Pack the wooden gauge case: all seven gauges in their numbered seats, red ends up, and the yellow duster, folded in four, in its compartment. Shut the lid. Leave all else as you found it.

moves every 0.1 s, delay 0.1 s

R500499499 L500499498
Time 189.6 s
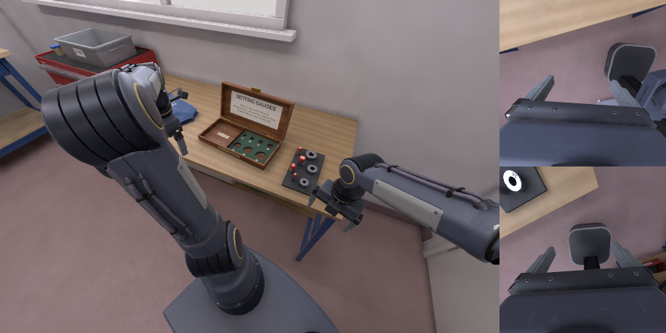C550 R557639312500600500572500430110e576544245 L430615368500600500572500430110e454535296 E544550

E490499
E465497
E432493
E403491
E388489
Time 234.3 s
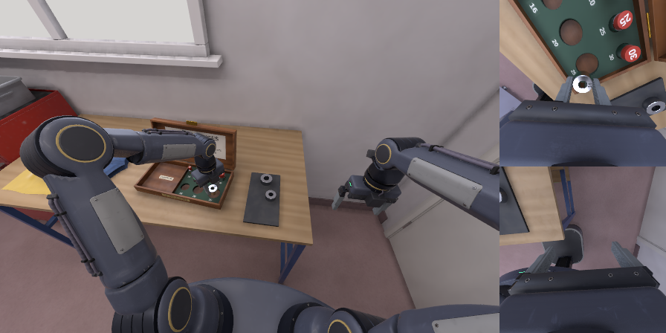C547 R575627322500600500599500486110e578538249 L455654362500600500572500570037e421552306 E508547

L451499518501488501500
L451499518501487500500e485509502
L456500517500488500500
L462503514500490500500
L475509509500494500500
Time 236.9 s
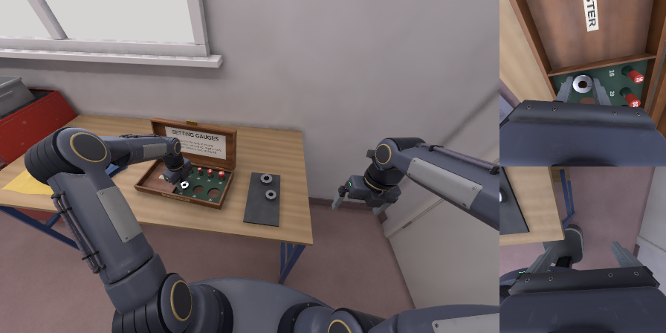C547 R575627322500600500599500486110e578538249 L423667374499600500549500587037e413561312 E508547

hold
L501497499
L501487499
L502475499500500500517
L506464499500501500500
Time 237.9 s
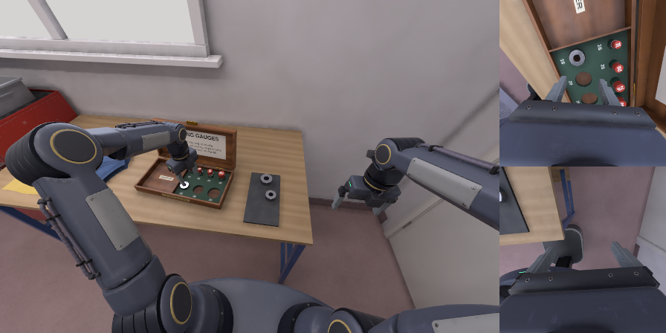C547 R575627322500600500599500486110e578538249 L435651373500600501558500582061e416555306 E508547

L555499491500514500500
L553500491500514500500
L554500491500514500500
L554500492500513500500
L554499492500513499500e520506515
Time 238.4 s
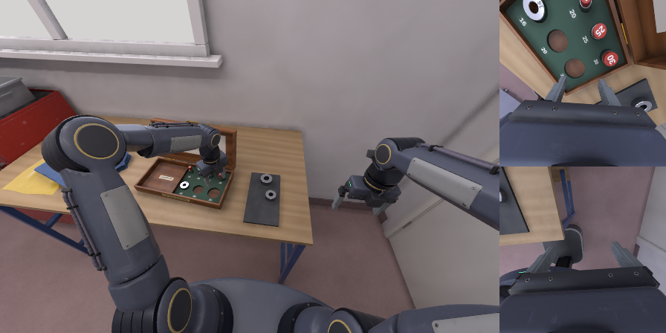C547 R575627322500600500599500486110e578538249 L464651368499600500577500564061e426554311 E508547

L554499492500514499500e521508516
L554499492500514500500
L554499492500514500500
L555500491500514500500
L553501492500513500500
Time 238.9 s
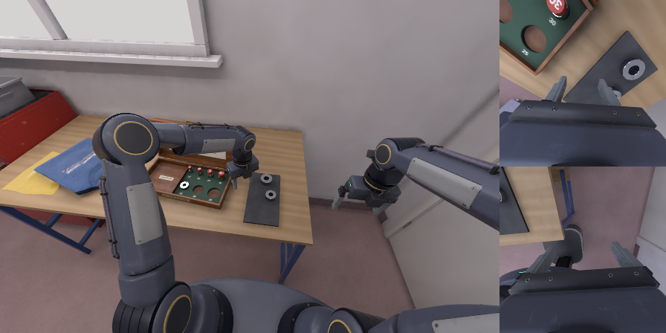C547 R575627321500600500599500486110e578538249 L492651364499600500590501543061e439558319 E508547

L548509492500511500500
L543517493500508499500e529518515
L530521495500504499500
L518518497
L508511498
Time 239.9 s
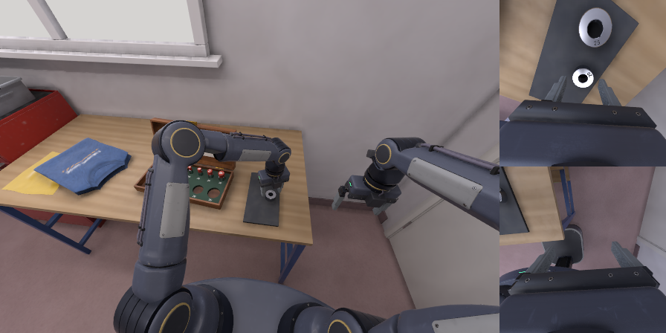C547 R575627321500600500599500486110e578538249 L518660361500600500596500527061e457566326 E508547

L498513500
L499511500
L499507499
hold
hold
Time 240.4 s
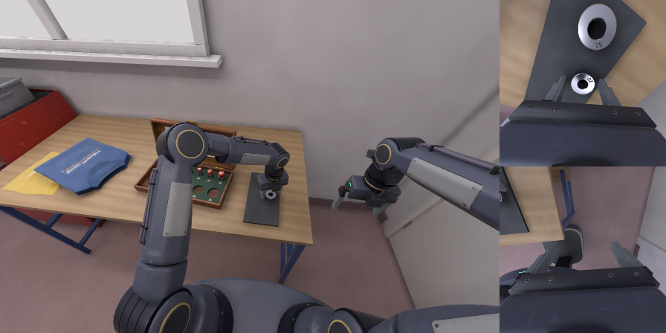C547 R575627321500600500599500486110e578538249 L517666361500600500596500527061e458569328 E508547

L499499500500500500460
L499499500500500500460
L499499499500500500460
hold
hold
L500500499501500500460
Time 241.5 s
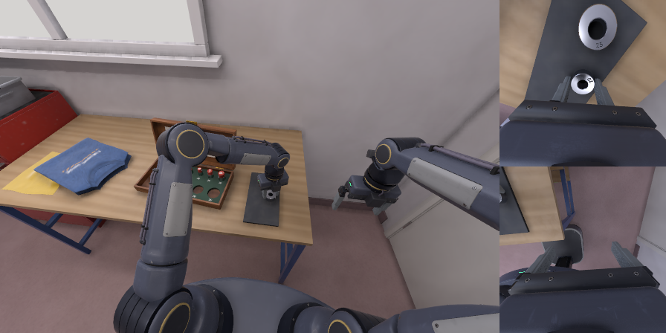C547 R575627321500600500599500486110e578538249 L517666361499600500596501527044e458569328 E508547

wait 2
L499487499
L497475500
L483469502
L467474503e470486491
L452484505
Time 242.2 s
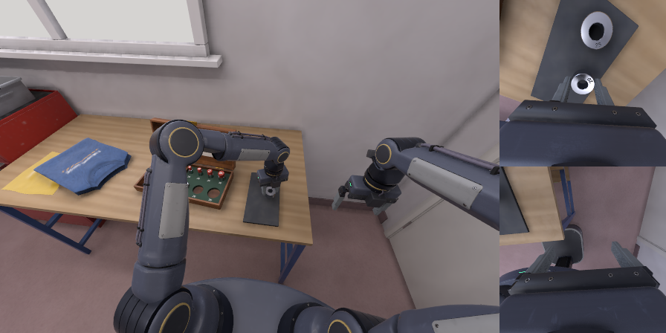C547 R575627321500600500599500486110e578538249 L515658361499600501596501527044e454565325 E508547

L446493505
L442498506
L444499506
L442499506
L443498506
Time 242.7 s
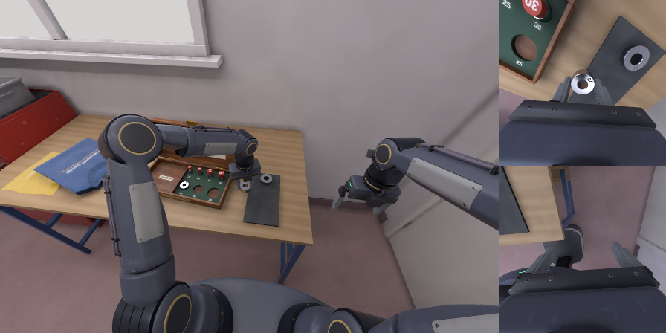C547 R575627321500600500599500486110e578538249 L488654365500600501596500527044e436559319 E508547

L444498505e469498487
L443498506
L443499506
L445499506
L449500505500500500500
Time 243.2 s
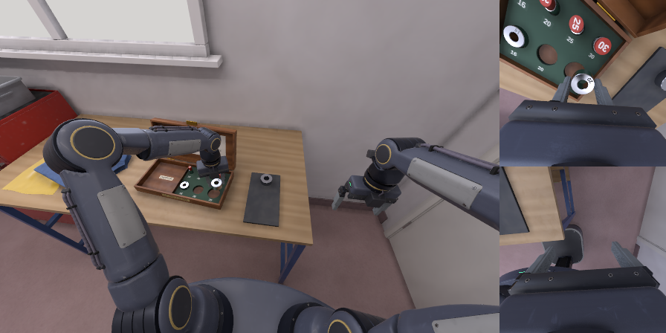C547 R575627321500600500599500486110e578538249 L458654368500600500596500527044e420557311 E508547

L454502504
L468509503
L484514501
L495511500
hold
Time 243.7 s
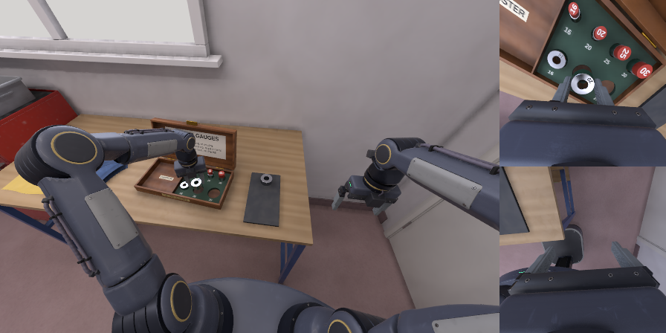C547 R576627322500600500599500486110e578538249 L438658370500600500596500527044e413558309 E508547

L500498499
hold
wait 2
L501498499
hold
hold
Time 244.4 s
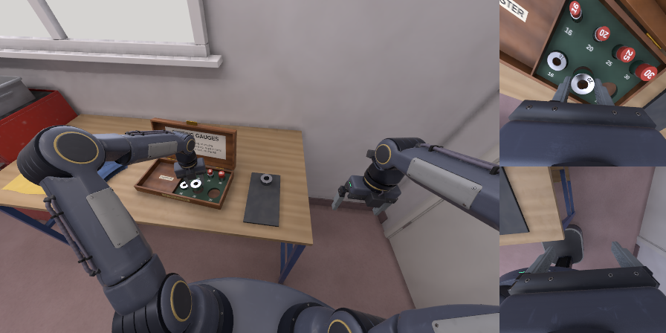C547 R575627321500600500599500486110e578538249 L438659370500600500596500527044e413559309 E508547

hold
L501503499
L501507499
L501508499
L500507499
L500506499
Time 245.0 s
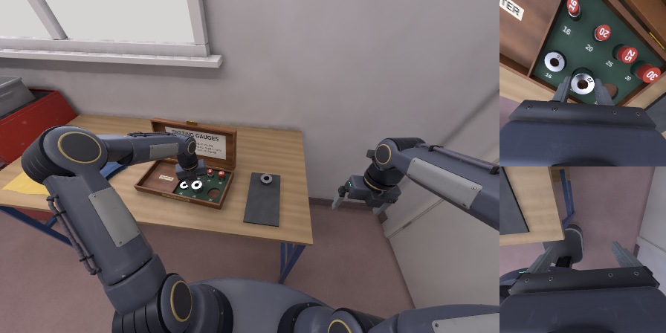C547 R575627321500600500599500486110e578538249 L439662370500600500596500527044e413560310 E508547

L500505499
L500504499
L500505499
L500504499
L500503499e497505502
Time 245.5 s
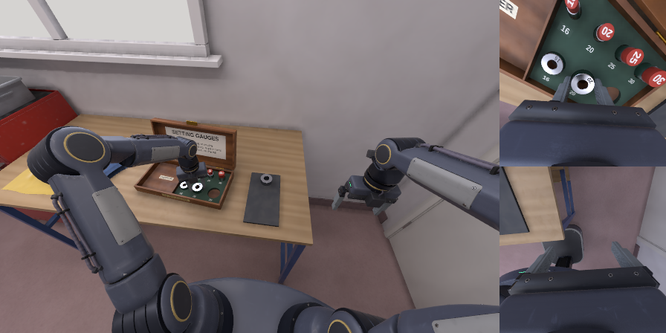C547 R575627321500600500599500486110e578538249 L438665370500600500596500527044e413561312 E508547

L500501499
hold
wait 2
L500500499500500500510
L500500499500500500507
hold
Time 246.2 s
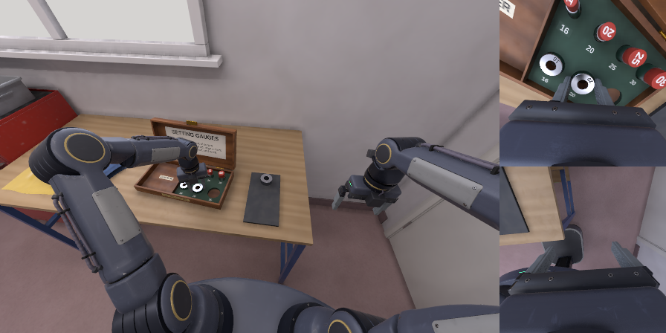C547 R575627322500600500599500486110e578538249 L438666370499600500596500527044e412562312 E508547

hold
hold
hold
L500492499
L500480499
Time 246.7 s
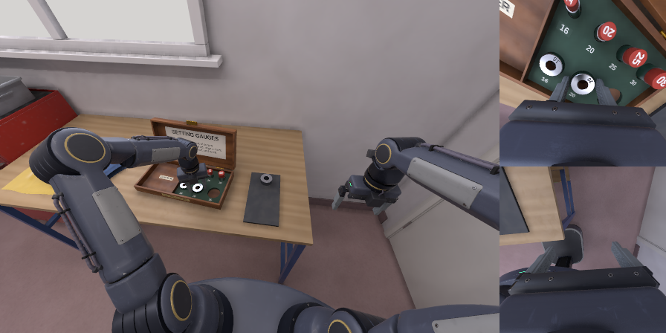C547 R575627322500600500599500486110e578538249 L438666370500600500596500527051e412562312 E508547

L505468500500500500518
L513461501
L527467503
L542483506
L553495509
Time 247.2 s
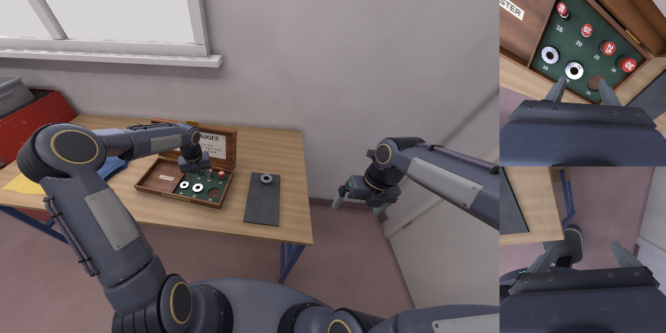C547 R575627322500600500599500486110e578538249 L446651372500600500596500527069e415557308 E508547

L556500509
L556500508e525510523
L555500507e526512523
L556500508
L557499509
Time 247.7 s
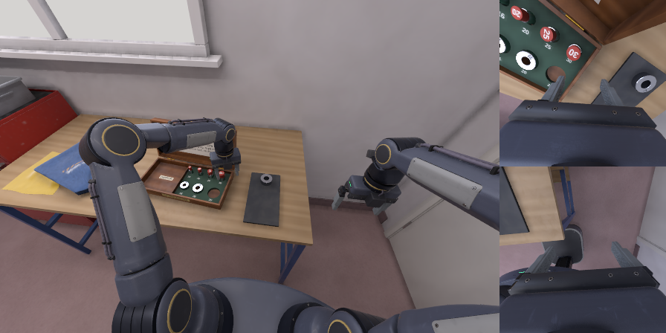C547 R575627321500600500599500486110e578538249 L475651376499600500596501527069e428561319 E508547

L556499509
L555500508
L553505507
L549512507
L539519506
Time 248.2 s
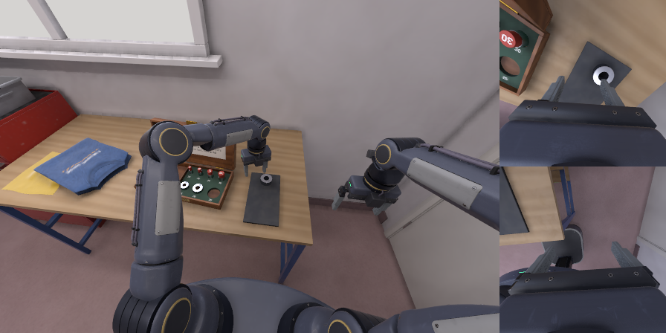C547 R575627321500600500599500486110e578538249 L504653381499600500596501527069e449569328 E508547

L525521504e520521511
L512516502
L505507500
hold
L499499499
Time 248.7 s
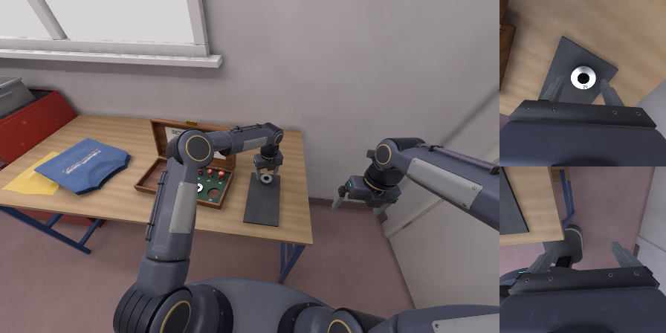C547 R575627321500600500599500486110e578538249 L514660382499600500596501527069e459577333 E508547

hold
L499503500
L499508501
L499512501
L499513500
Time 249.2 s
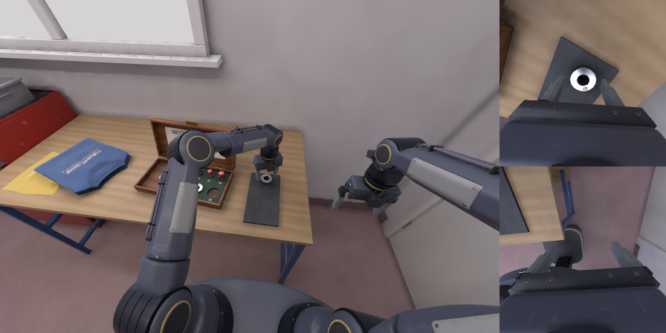C547 R575627321500600500599500486110e578538249 L514663383499600500596501527069e459578333 E508547

L500510499
L499504499
hold
hold
L500499499500500500460
L500499499500500500460
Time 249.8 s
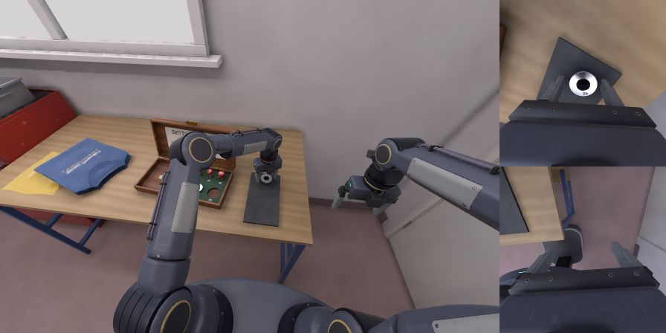C547 R575627321500600500599500486110e578538249 L514666383499600500596501527069e459580334 E508547

L500500499500500500460
hold
L499499500501500500460
L499499500501500500490
L499499500500500500490
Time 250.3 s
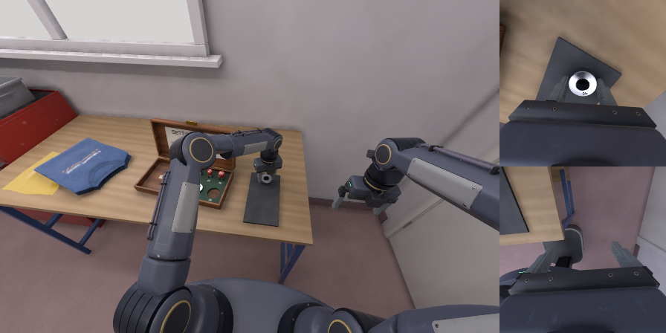C547 R575627321500600500599500486110e578538249 L514666383499600500596501527052e460580334 E508547

L499499499500500500490
hold
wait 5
L498499499
hold
hold
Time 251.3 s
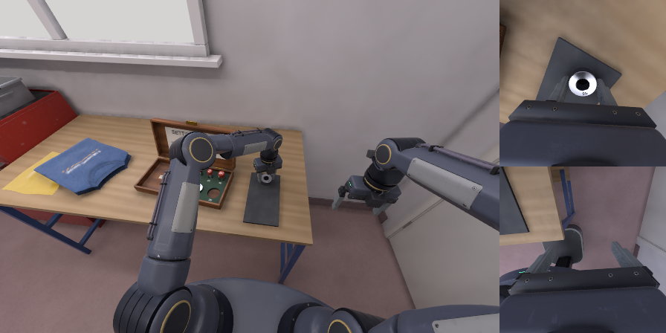C547 R575627321500600500599500486110e578538249 L514666383499600500596501527052e460579334 E508547

hold
L499488499
L497476499
L487469496500499499500
L474472491500497499500
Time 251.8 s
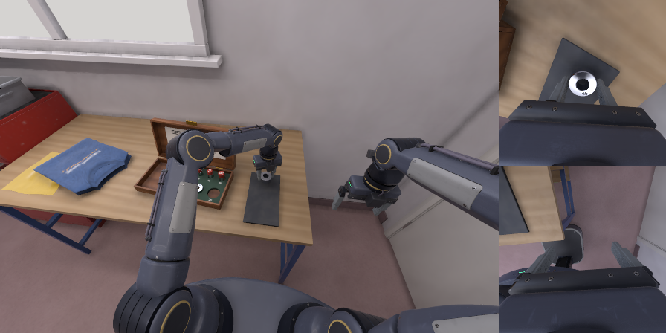C547 R575627321500600500599500486110e578538249 L513660383499600500596501527052e459577333 E508547

L460481488500495500500
L453491485500493500500e462480487
L449498484500493500500
L450498485500494500500
L449498484500494500500
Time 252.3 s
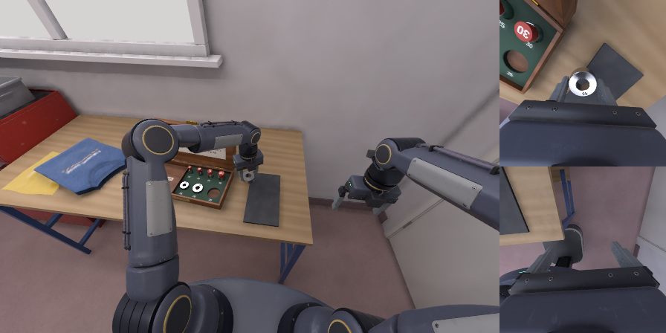C547 R575627321500600500599500486110e578538249 L491655376500600501593500537052e442566326 E508547

L449498484499493500500
L448499484499493500500
L450499484500494500500
L456500485500494500500
L462502488500495501500
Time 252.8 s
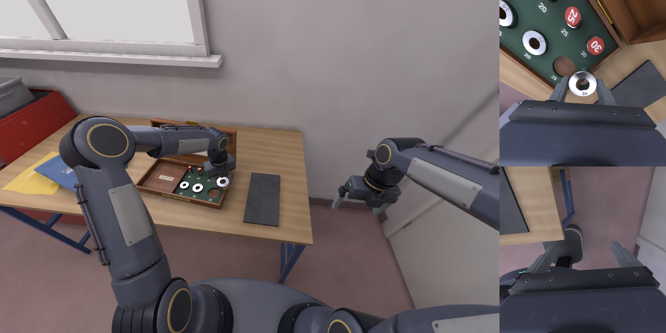C547 R575627321500600500599500486110e578538249 L465655368500600501588499548052e426557314 E508547

L475509492500497501500e488501495
L488513496
L496510498
hold
hold
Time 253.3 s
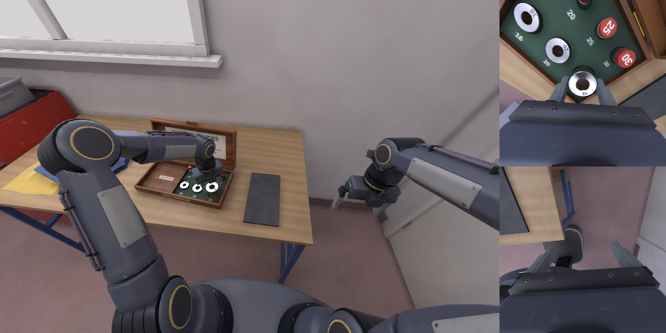C547 R575627321500600500599500486110e578538249 L456660366500600500586500551052e420557311 E508547

hold
hold
hold
L501498499
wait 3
L501503499
L501507499
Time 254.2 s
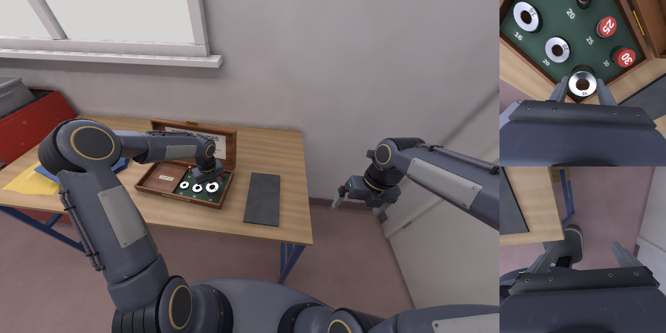C547 R575627321500600500599500486110e578538249 L456660366500600500586500551052e421557311 E508547

L501508499
L500506500
L500505499
L500505499
L500505499
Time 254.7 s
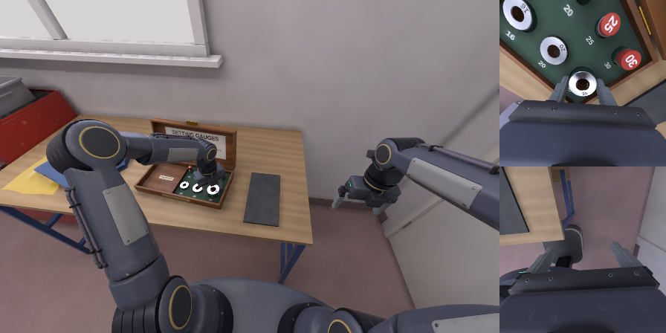C547 R575627321500600500599500486110e578538249 L456664366500600500586500551052e421558313 E508547

L500505499
L500504499
L500503499
hold
hold
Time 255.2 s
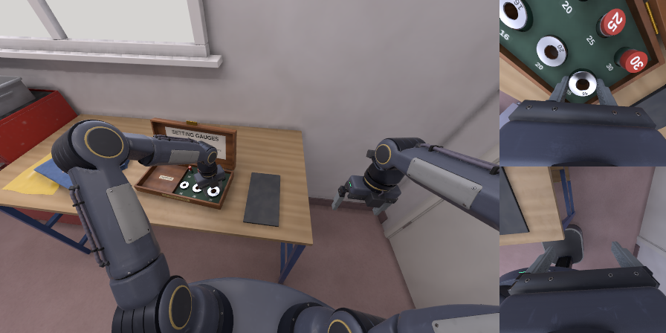C547 R575627321500600500599500486110e578538249 L456667366499600500586500551052e421560315 E508547

R499500500501497500500 L500500500500499500510
R499500502501493500500 L500498500500499500507
R498500503500490500500 L500489499
R497500504500487500500 L500476499
R496500504500484500500 L501461499
R496500505500482500500 L503455497500502500540
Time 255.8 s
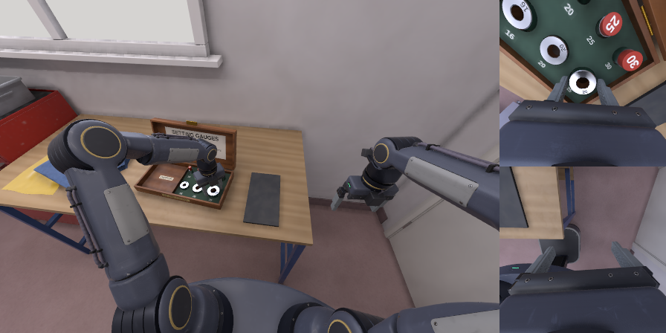C547 R575627323500600500600500499110e578539250 L456662366499600500586500552062e421558313 E508547

R496501506500481500500 L508462495500512500540
R496501507500481500500 L512475494500523500540
R496500507500481500500 L514485492499530500540e497500498
R496500506500481500500 L516489492500532500540e497502500
R496500506500480500500 L517490491500533500540
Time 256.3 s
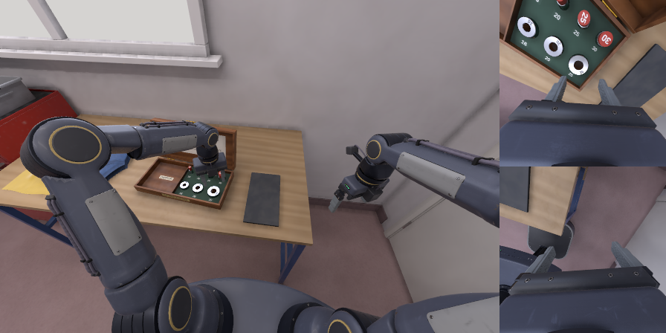C547 R573628327500600500594500533110e579539254 L461646364500600500597500526069e421552306 E508547

R496500506500480500500 L518490490500533500526
R496501506501480500500 L518490490500534500500
R496501506501481500500 L518490491500534500500
R496500506500482500500 L518490491500533500500
R495500507500481500500 L519490490500533500500
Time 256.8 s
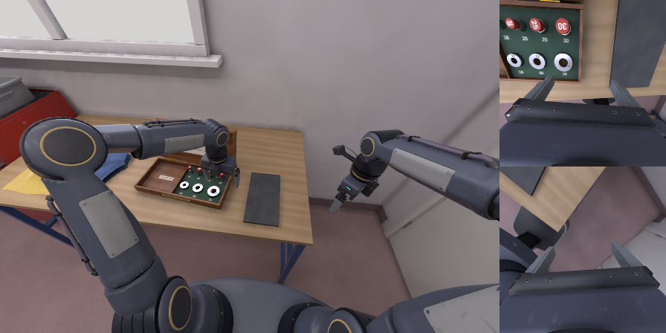C547 R571628330500600500577500564110e579540258 L470641359500600501594500466109e421552306 E508547

R495500506500481500500 L518490490499533500500
R496500506500481500500 L517490490499533500500e500504507
R496501506500481500500 L517490491500533500500e500505507
R496501506501480500500 L518490491500533500500e502504507
R496500506501481500500 L518490491500532500500e504504507
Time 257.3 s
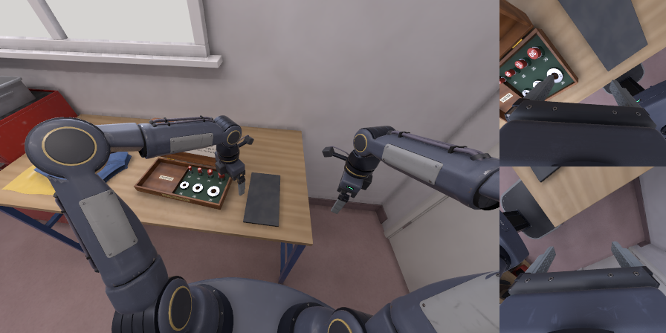C547 R568629334500600500549500587110e580541262 L480636355500600500557500418109e421554308 E508547

R496500506500482500500 L518490490500533500500e504504507
R496501505500485500500 L517491491500532500500e504505507
R497500504500487500500 L516491491500531500500e504505508
R498499503500490500500 L513492493500524500500
R498500501500493500500 L509494495500516500500
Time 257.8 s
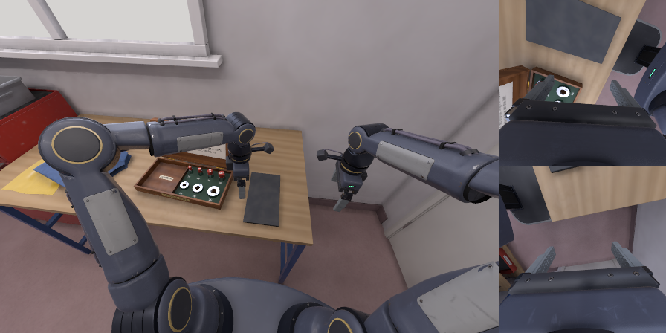C547 R567629337500600500521500598110e580542266 L489631350500600500501500400109e423555311 E508547

R499500500 L505497497500509500500
R499499499501499500500 L501499498
hold
hold
hold
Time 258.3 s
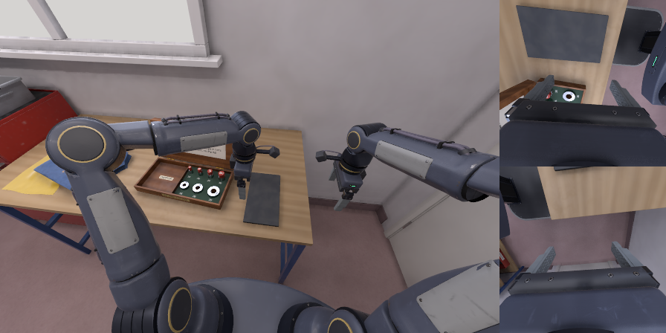C547 R566629338500600501514500599110e581542266 L492630349500600500486500401109e424556312 E508547

B500502500
B500506500
B500511500
B500515500
B500520500
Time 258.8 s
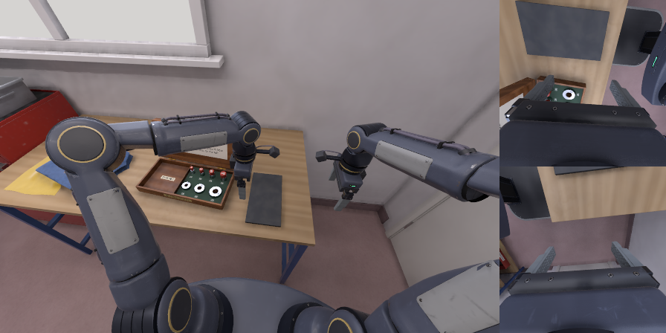C547 R566629338500600501515500599110e581542266 L492630349499600500486500401109e425556312 E508547

B500524500
B500528500
B500532501
B500538501
B500542500
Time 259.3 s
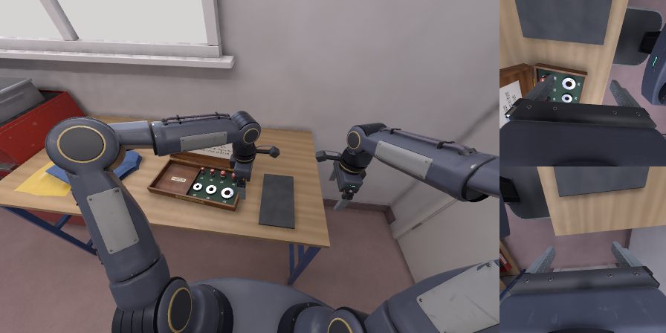C547 R566630338499600501515500599110e582542266 L491630349499600500486500401109e426556312 E508547

B500545500
B500548501
B500552501
B500555500
B500558500
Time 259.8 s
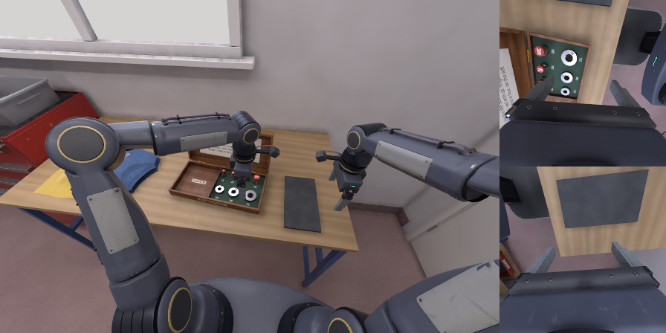C547 R566629338500600500515500599110e583542266 L492630349500600500486500401109e427556312 E508547

B500561500
B499564501
B499568501
B500570501
B500571500
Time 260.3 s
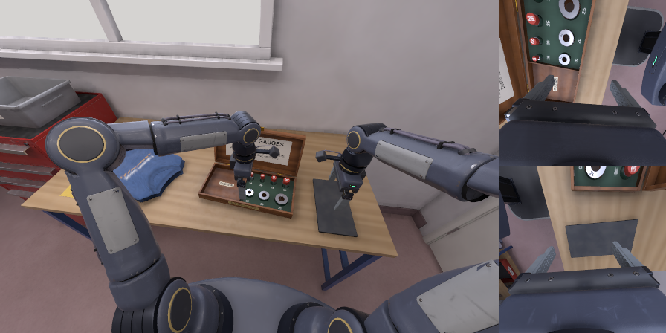C547 R566629338500600501515500599110e584542266 L492630349500600500486500401109e428556312 E508547

R500500500 B500573500
B500574501
B500576501
B500576501
B500579500
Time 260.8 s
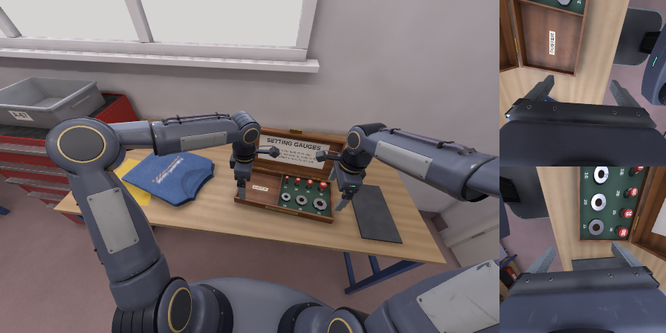C547 R566630338499600501515500599110e584542265 L491630349499600500486500401109e428556312 E508547

B500577500
B500578501
B499578501
B499578501
B500578500
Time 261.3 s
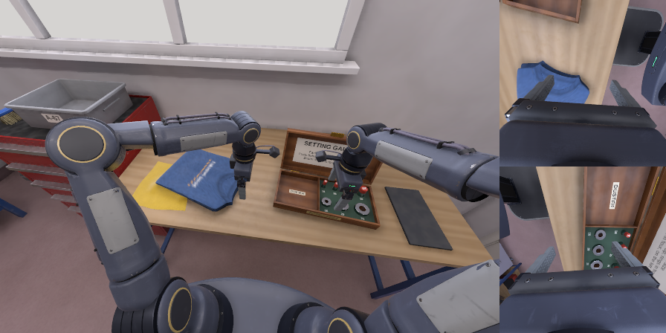C547 R566630338500600500515500599110e585542265 L492630349500600500486500401109e428556312 E508547

B500578500
B500576501
B500573501
B500573500
B500571500
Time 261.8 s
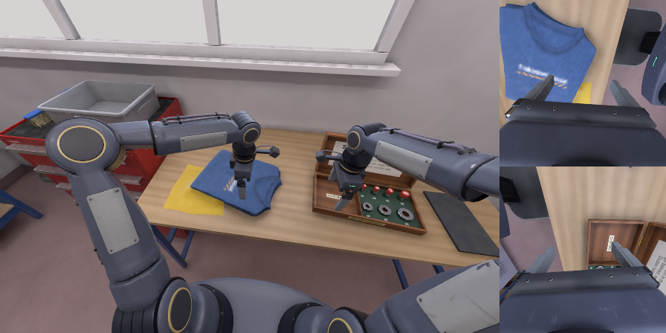C547 R566630338500600500515500599110e584542266 L492630349500600500486500401109e428556312 E508547

B500568501
B500566501
B499565501
B499561501
B500559500
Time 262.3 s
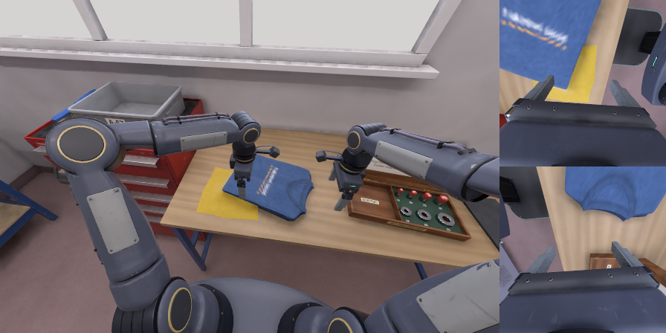C547 R566630338500600500515500599110e584542265 L492630349500600500486500401109e428556312 E508547

B500555500
B500551500
B500547500
B500544500
B500540501
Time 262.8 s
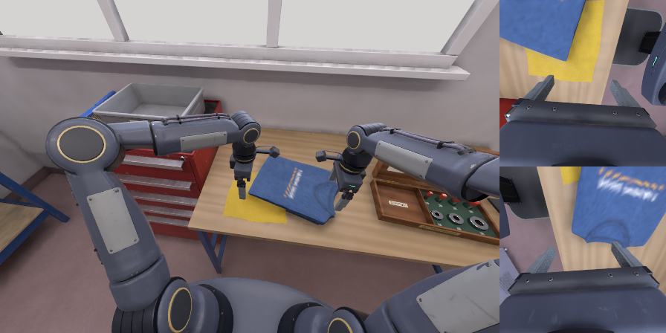C547 R566629338500600500515500599110e583542266 L492630349500600500486500401109e427556312 E508547

B500537501
B500532500
B500527500
B500523500
B500519500
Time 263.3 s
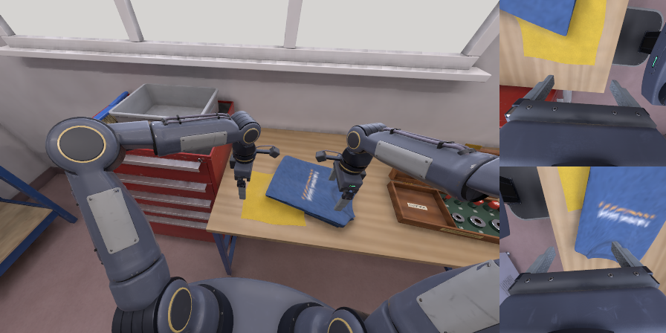C547 R566629338500600500515500599110e582542266 L492630349500600500486500401109e426556312 E508547

B500514500
B500510500
B500506500
hold
hold
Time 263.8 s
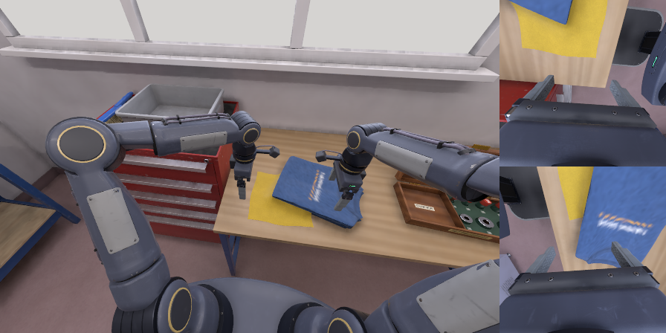C547 R566629338500600500515500599110e581542266 L492630349500600500486500401109e425556312 E508547

hold
hold
hold
R492504507500501501500 L502505501500499498500
R484510516501503502500 L504510504500499497500
R475517525501505504500 L506517507500498495500
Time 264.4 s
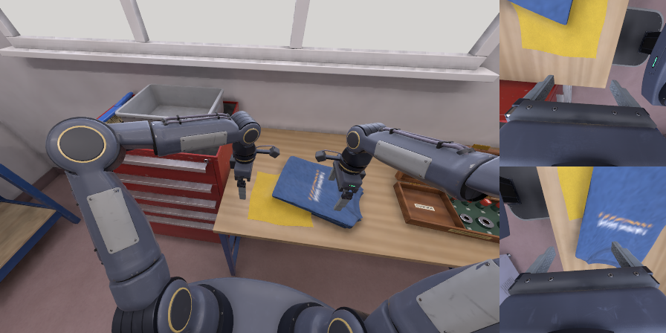C547 R565630339499600501515500599110e581543268 L492630349501600500486500401109e424556313 E508547

R470520531502506505500 L507521508500497493500
R466522534502507505500 L509525510499497492500
R465523535502507505500 L511527511499497491500
R465523535502507506500 L511528512500496490500
R466522535502507506500 L510528511500496490500
